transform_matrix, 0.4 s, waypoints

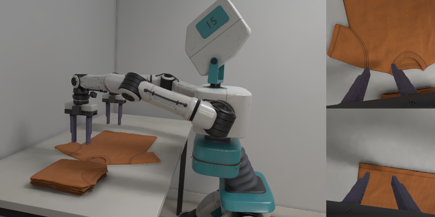R 627 -268 851, 0 0 -100, -100 -1 0, 58. L 621 106 855, 0 0 -100, -100 2 0, 57. Base. Camera 76 1053 1213, 19 -96 -18, -98 -21 6
right matrix: 0.013 -1.000 -0.004 0.627 -1.000 -0.013 0.001 -0.268 -0.001 0.004 -1.000 0.851; gripper: 0.058
left matrix: -0.019 -1.000 0.001 0.621 -1.000 0.019 0.000 0.106 0.000 -0.001 -1.000 0.855; gripper: 0.057
base: 0.000 0.000 0.000

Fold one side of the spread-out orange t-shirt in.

right matrix: 0.013 -1.000 -0.002 0.627 -1.000 -0.013 0.002 -0.267 -0.002 0.002 -1.000 0.848; gripper: 0.055
left matrix: 0.005 -1.000 0.000 0.623 -1.000 -0.005 0.000 0.107 0.000 0.000 -1.000 0.848
